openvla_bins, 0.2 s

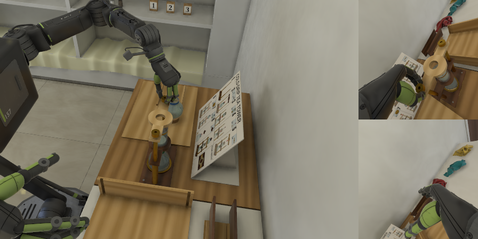R -180 113 440, 71 -18 69, 51 80 -32, 96, tips 15 -12 123, 21 106 124, 4 106 125, -13 107 122, -28 104 102. L -52 -79 1002, -6 72 69, -74 -49 45, 19, tips 17 -29 124, 24 -63 125, 6 -64 125, -10 -42 56, -22 -42 51. Base. Camera 1699, 7 -73 -68

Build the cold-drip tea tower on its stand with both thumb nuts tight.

128 128 128 128 128 128 255 128 128 128 128 128 128 128 128 128 128 128 128 128 128 128 128 127 128 125 176 172 12 128 128 128 128 128 128 128 128 128 128 128 128 128 128 128 128 128 128
